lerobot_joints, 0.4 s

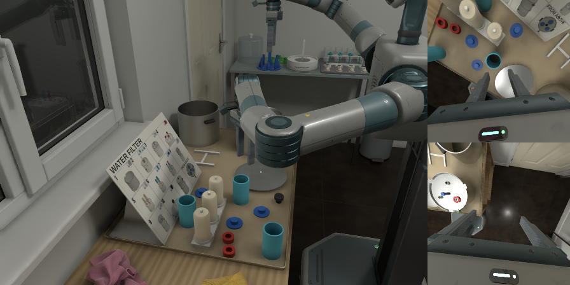R joints 130 66 -108 98 -71 106 -147, 526 -470 406, 0 0 -100, 0 -100 0, 128. L joints 86 44 -86 118 -92 92 -62, 529 199 175, 0 -1 -100, 70 -71 1, 54. Torso joints 706. Base. Camera 362 1202 790, 24 -84 -48, -97 -25 -3
{"right_j1.pos": 130.0, "right_j2.pos": 65.7, "right_j3.pos": -108.4, "right_j4.pos": 98.4, "right_j5.pos": -71.4, "right_j6.pos": 105.6, "right_j7.pos": -147.4, "right_grip.pos": 100, "left_j1.pos": 85.9, "left_j2.pos": 44.3, "left_j3.pos": -85.5, "left_j4.pos": 118.3, "left_j5.pos": -92.1, "left_j6.pos": 92.4, "left_j7.pos": -61.5, "left_grip.pos": 42, "t1.pos": 706.2, "forward.pos": 0.0, "left.pos": 0.0, "turn_left.pos": 0.0}

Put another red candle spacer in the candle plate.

{"right_j1.pos": 130.0, "right_j2.pos": 65.6, "right_j3.pos": -108.3, "right_j4.pos": 98.3, "right_j5.pos": -71.3, "right_j6.pos": 105.8, "right_j7.pos": -147.4, "right_grip.pos": 100, "left_j1.pos": 83.0, "left_j2.pos": 57.7, "left_j3.pos": -87.0, "left_j4.pos": 116.2, "left_j5.pos": -94.9, "left_j6.pos": 88.7, "left_j7.pos": -67.9, "left_grip.pos": 42, "t1.pos": 704.0, "forward.pos": 0.0, "left.pos": 0.0, "turn_left.pos": 0.0}
